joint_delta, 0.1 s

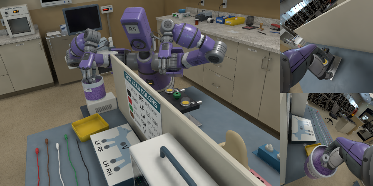R joints 148 45 -70 103 -98 104 -122, 521 -168 225, -1 0 -100, 100 -5 -1, 20, tips 15 29 125, 24 65 125, 6 63 126, -10 43 56. L joints 158 55 -65 126 100 -111 76, 383 176 229, 0 0 -100, -100 -7 0, 44, tips 15 -17 124, 24 -76 125, 6 -76 125, -10 -40 66. Torso joints 295. Base. Camera 1443 405 679, -83 -29 -47, -28 95 -10

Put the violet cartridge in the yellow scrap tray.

R480456485397455453432485t503524492i498487495m500490496r500500500 L500501501501501500500501t500500500i500500500m500500500r500500500 B500500500
